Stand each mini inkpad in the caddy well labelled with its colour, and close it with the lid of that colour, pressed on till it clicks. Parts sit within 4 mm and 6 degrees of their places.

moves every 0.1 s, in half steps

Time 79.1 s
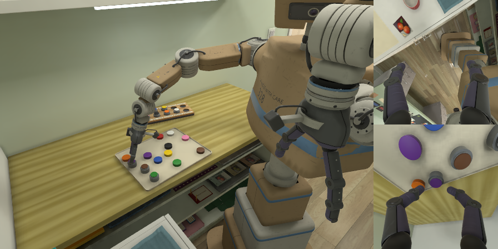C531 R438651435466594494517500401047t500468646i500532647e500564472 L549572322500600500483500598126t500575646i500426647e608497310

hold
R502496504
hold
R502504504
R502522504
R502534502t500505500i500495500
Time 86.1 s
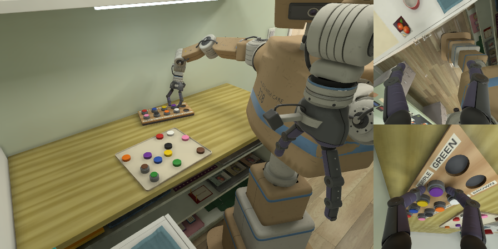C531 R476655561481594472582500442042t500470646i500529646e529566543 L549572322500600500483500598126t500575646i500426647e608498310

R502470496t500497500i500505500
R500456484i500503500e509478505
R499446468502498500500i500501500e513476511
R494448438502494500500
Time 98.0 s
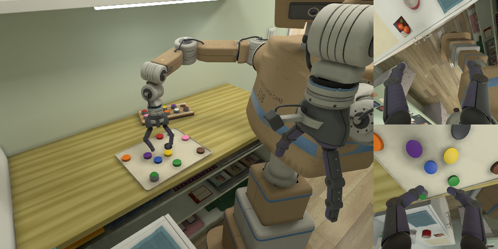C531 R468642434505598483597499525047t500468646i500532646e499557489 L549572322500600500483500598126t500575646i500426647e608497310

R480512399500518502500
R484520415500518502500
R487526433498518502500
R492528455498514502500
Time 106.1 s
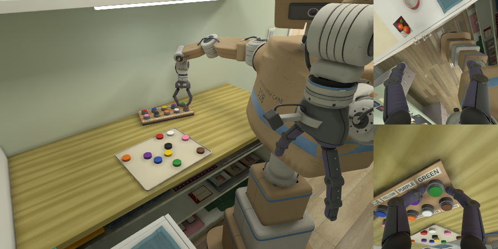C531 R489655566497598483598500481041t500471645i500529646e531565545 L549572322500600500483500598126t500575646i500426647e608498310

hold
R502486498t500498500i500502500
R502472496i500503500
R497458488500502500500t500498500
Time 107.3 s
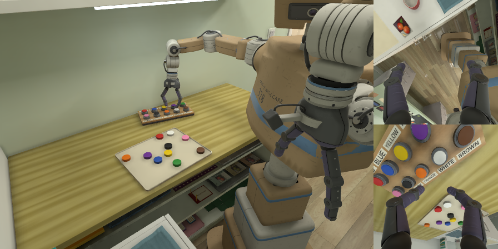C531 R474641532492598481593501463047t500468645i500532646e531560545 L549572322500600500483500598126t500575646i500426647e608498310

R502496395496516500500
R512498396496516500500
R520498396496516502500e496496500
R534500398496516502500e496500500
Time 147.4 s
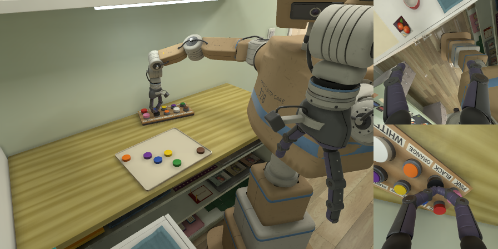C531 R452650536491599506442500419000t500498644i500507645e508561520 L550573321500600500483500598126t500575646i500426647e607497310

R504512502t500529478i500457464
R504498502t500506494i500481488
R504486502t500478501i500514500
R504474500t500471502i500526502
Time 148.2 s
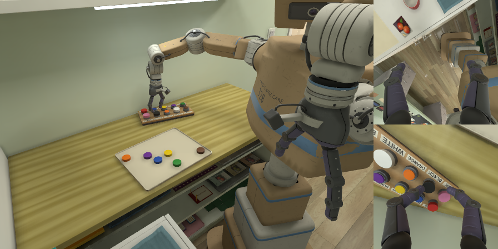C531 R455643526491599506445500417047t500468646i500531647e511555525 L549572322500600500483500598126t500575646i500426647e608497310

R529486403502490502500
R532490394500490502500
R532494394498490500500
R532498394500488500500
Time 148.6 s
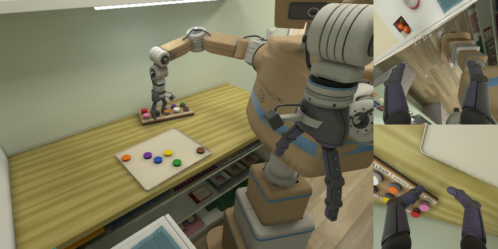C531 R460641504490599506451500413047t500468646i500532647e511553525 L549572322500600500483500598126t500575646i500426647e608497310

R532498392500488500500
R534498390498488500500e476492456
R534500392498488500500e472484442
R534500394500488500500e472486436
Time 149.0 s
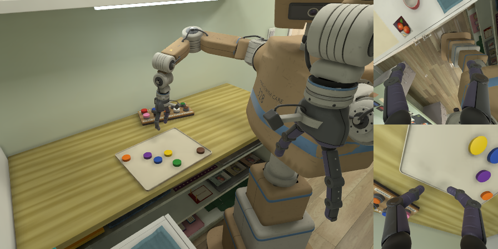C531 R467642480488599506459500409047t500468646i500532647e506551516 L549572322500600500483500598126t500575646i500426647e608497310

R530506397500488500500e474498434
R530514397500488500500
R529524409500488500500
R525532423498488502500
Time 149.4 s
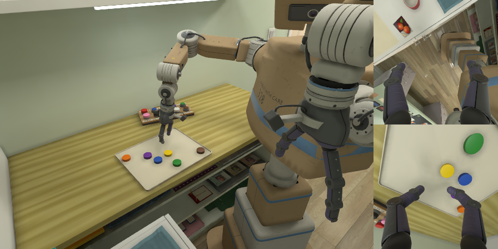C531 R473646459487599505468501405047t500468646i500532647e501552501 L549572322500600500483500598126t500575646i500426647e608498310

R517534446498490502500
R511532469500492500500
R507524485500494500500
R503514494
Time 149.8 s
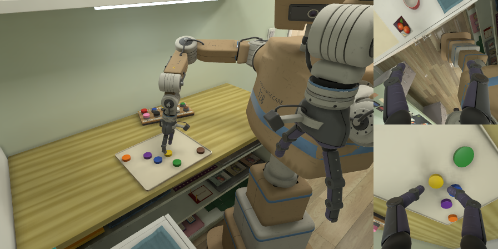C531 R474652452487599505473501404047t500468646i500532647e499557493 L549572322500600500483500598126t500575646i500426647e608498310

R502506500
hold
hold
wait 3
R502498504
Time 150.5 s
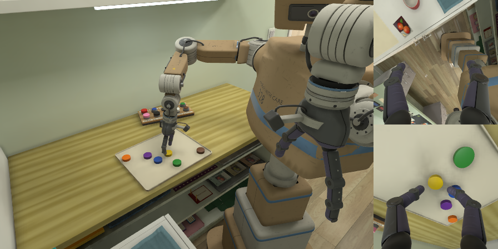C531 R474653452487599504473501404047t500468646i500532647e499558493 L549572322500600500483500598126t500575646i500426647e608498310

R500498504
hold
R502498502
hold
R502498502
R502510502
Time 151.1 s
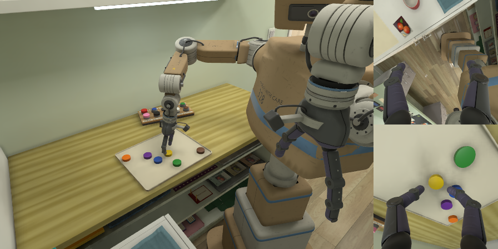C531 R474653453487599504473501404047t500468646i500532647e499558494 L549572322500600500483500598126t500575646i500426647e608498310

R502528502t500501500i500498500
R502534502498498500500t500505500i500494500
R502526502
R502512502t500505500i500494500
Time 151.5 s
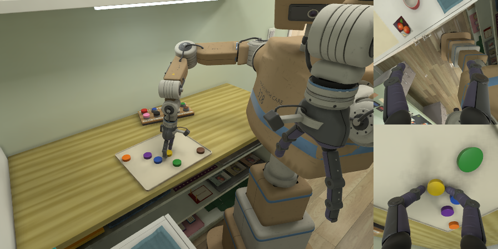C531 R474660452487599503474500404040t500471646i500528647e499562493 L549572322500600500483500598126t500575646i500426647e608498310

Rt500505500i500495500
Rt500505500i500495500
Rt500505500i500494500
R502496504t500506500
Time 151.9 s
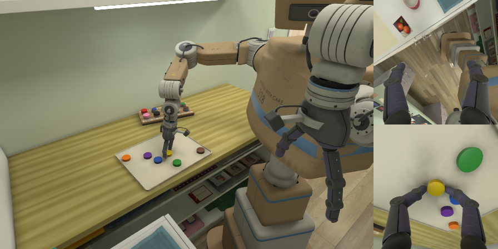C531 R474659452486599503474499404037t500473647i500527647e499562493 L549572322500600500483500598126t500575646i500426647e608498310

R502484504
R501464508t500503499i500494498e500470504
R501444512t500508497i500487496e505458512
R499438532t500513495i500480493
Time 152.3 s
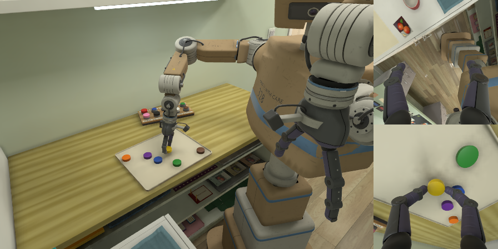C531 R474653454486599503474500403033t500475647i500525647e499557495 L549572322500600500482500598126t500575646i500426647e608497310

R496440561t500515495i500479493
R490450583i500479493
R487466598
R486480606
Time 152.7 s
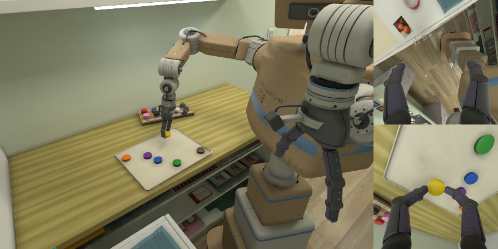C531 R472643470486599503474499403032t500477646i500525647e504551511 L549572322500600500483500598126t500575646i500426647e608497310

R488488606
R488492606e536496565
R488496606e535494555
R486498604e535504551
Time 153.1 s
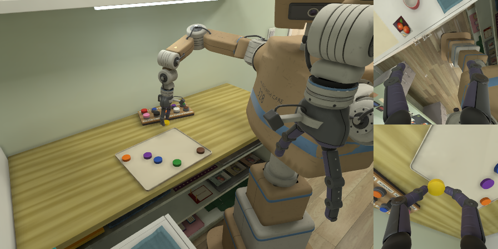C531 R469641490487599503474499403032t500477646i500525647e512550526 L549572322500600500483500598126t500575646i500426647e608498310

R486498608e537506549
R488498606
R488496606
R488496604
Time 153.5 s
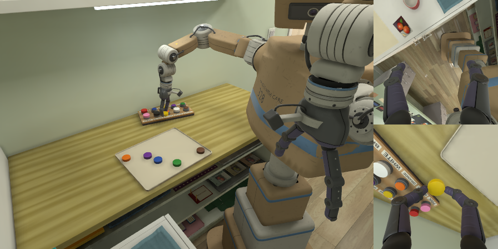C531 R466641517487599503474499403032t500477646i500525647e520552536 L549572322500600500483500598126t500575646i500426647e608498310

R486498606
R486502604
R488506602
R489512595
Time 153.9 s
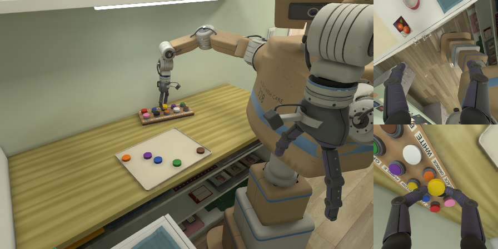C531 R463643540487599503474499403032t500477646i500525647e523554538 L549572322500600500483500598126t500575646i500426647e608497310

R492520579e483530488
R494524559
R498522538
R498516522
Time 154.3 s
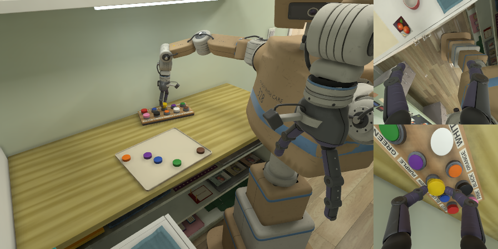C531 R461648554487599503474499403032t500477646i500525647e519559535 L549572322500600500483500598126t500575646i500426647e608497310

R501510508
R502504500
hold
hold
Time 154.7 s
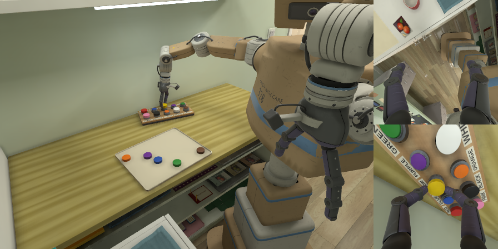C531 R461650555487599503474500403032t500477646i500525647e518561534 L549572322500600500483500598126t500575646i500426647e608497310

hold
hold
hold
R504494496
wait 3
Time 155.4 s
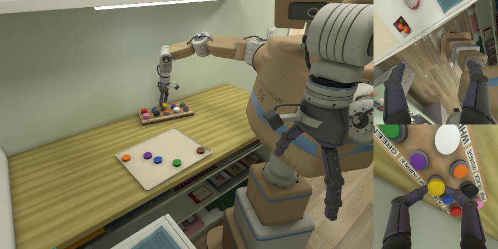C531 R461650555487599503474500403032t500477646i500525647e519561535 L549572322500600500483500598126t500575646i500426647e608497310

R504500500t500511497i500483495
R504502500t500508498i500488497
R502506500t500503499i500496499
R502508498t500499500i500501500
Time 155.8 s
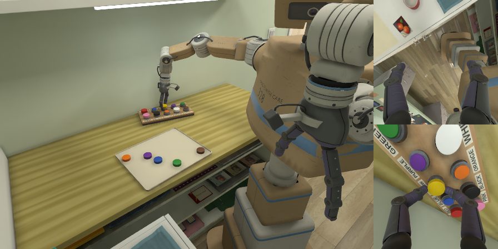C531 R461651555487599503474500403033t500476646i500526647e518562534 L549572322500600500483500598126t500575646i500426647e608497310

R504506498t500497500i500503500
R502502498t500495500i500505500
R502498500t500494500i500505500
R504492498t500496500i500502500
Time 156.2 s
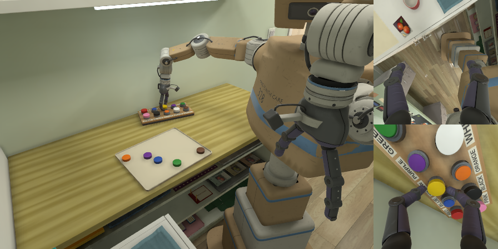C531 R461652555487599503474500403044t500470646i500531647e518562534 L549572322500600500483500598126t500575646i500426647e608497310

R504482498
R504474498500502498500t500506500i500494500
R504476498500502496500t500506500
R504482496t500506500i500494500
